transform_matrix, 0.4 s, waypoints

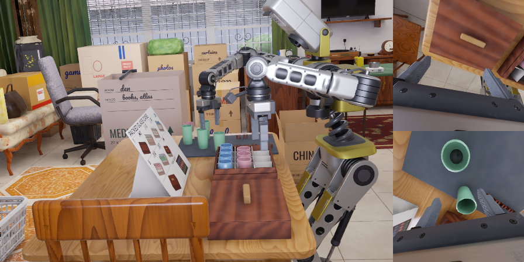R 436 -274 895, -1 0 -100, -82 -58 1, 76. L 377 460 1012, 0 0 -100, -3 -100 0, 110. Base. Camera 643 1634 1354, -7 -97 -25, -99 9 -6
right matrix: 0.575 -0.818 -0.007 0.436 -0.818 -0.575 0.000 -0.274 -0.004 0.005 -1.000 0.895; gripper: 0.076
left matrix: 1.000 -0.026 0.000 0.377 -0.026 -1.000 0.002 0.460 0.000 -0.002 -1.000 1.012; gripper: 0.110
base: 0.000 0.000 0.000

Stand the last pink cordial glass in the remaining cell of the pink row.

right matrix: 0.575 -0.818 -0.005 0.484 -0.818 -0.575 -0.004 -0.413 0.000 0.006 -1.000 0.891
